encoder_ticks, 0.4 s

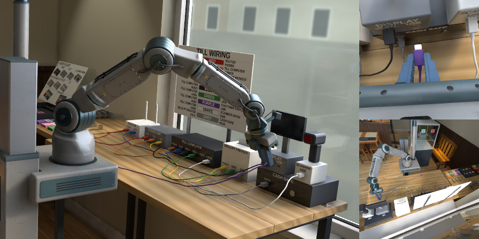R joints 63 48 32 81 -11 36 -35, 595 -417 953, 44 -2 -90, -4 -100 0, 16. Torso joints 521. Base. Camera -694 -1531 1410, 61 77 -19, 79 -61 7
2766,2593,2416,2966,1928,2457,1651,16,521,0,0,2048

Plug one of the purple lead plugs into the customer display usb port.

2751,2635,2422,2922,1919,2472,1621,0,521,0,0,2048
